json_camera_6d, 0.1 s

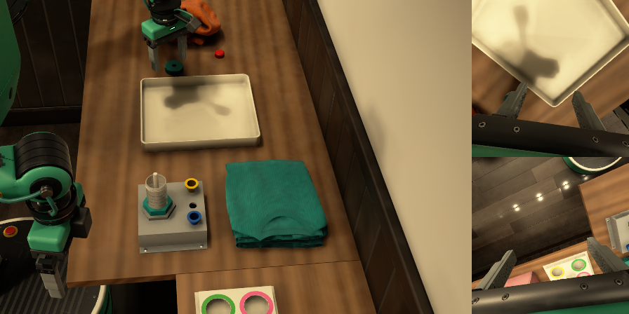R -261 158 965, -3 69 72, 11 -71 69, 110. L -166 -240 1530, -2 70 72, -77 45 -46, 70. Base. Camera 1077, 3 -70 -72
{"right": {"position": [-0.261, 0.158, 0.965], "rotation": [-0.994, -0.100, 0.052, 0.108, -0.713, 0.693], "gripper": 0.110}, "left": {"position": [-0.166, -0.240, 1.530], "rotation": [0.637, 0.561, -0.528, -0.770, 0.446, -0.455], "gripper": 0.070}, "base": [0.000, 0.000, 0.000]}

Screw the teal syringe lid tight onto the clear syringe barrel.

{"right": {"position": [-0.261, 0.158, 0.965], "rotation": [-0.994, -0.100, 0.052, 0.108, -0.712, 0.694], "gripper": 0.110}, "left": {"position": [-0.167, -0.268, 1.579], "rotation": [0.696, 0.526, -0.490, -0.718, 0.489, -0.495], "gripper": 0.070}, "base": [0.000, 0.000, 0.000]}
